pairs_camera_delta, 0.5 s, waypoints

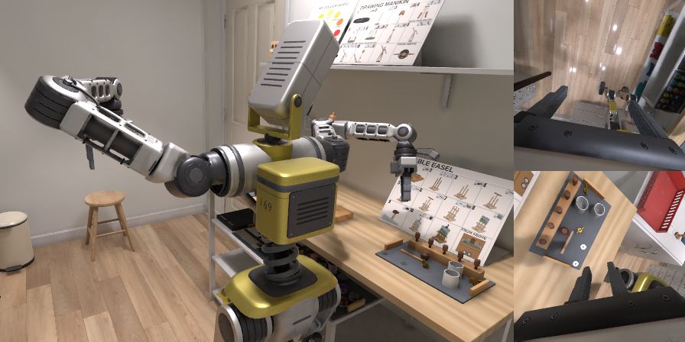R 472 84 1111, -6 99 -16, -22 -17 -96, 30. L -413 -25 1017, -3 96 29, 84 -14 53, 110. Base. Camera 612, 3 -96 -29

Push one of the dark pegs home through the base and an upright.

R: position x=+62 y=+58 z=+68 rotation rx=+14.2 ry=-34.2 rz=+15.5 | L: position x=+0 y=+0 z=+0
